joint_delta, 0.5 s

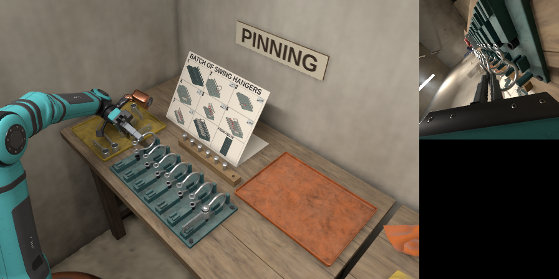R joints -49 12 110 -60 106 64, 561 294 103, 30 -91 -27, 31 36 -88, 8. Base. Camera 258 -609 900, 42 62 -66, 83 -56 0

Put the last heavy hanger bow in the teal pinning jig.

R499510512505489520492 B500500500
